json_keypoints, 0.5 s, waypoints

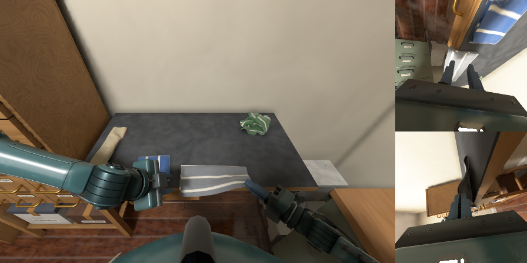R 384 -165 900, 71 70 -7, -5 -5 -100, 4. L 363 89 944, 47 -35 -81, 88 18 44, 30. Base. Head 0 42. Camera 113 0 1379, 74 0 -67, 0 -100 0
{"right": {"points": [299.5, -249.8, 908.5, 384.9, -164.7, 912.0, 383.7, -165.8, 888.5]}, "left": {"points": [306.3, 131.6, 1040.9, 385.2, 94.1, 954.9, 341.1, 84.9, 933.0]}, "base": [0.0, 0.0, 0.000], "head": [0.001, 0.735]}

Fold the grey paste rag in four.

{"right": {"points": [325.7, -241.5, 992.9, 408.0, -155.0, 975.9, 403.8, -159.3, 951.6]}, "left": {"points": [345.6, 167.3, 1068.4, 414.7, 114.2, 982.2, 368.5, 104.5, 965.6]}, "base": [-0.1, 0.0, 0.000]}
